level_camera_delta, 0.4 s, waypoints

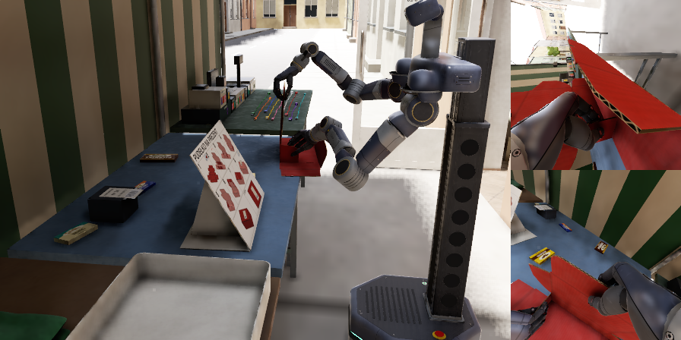R 117 338 2019, -1 97 -26, -100 -3 -7, 0, tips 15 40 124, 21 54 125, 4 53 125, -13 51 123, -28 52 109. L 156 555 1904, -75 65 12, -15 1 -99, 0, tips 16 -36 123, 21 -48 124, 5 -47 125, -12 -47 122, -27 -49 109. Base. Camera 1398, 0 31 95, 100 1 0

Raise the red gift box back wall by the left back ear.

R500500500500500500500t504532483i498483492m501492495r501494497l500499500 L499501500500500500500t508472487i499516491m499512493r500501500l500500500 B500500500
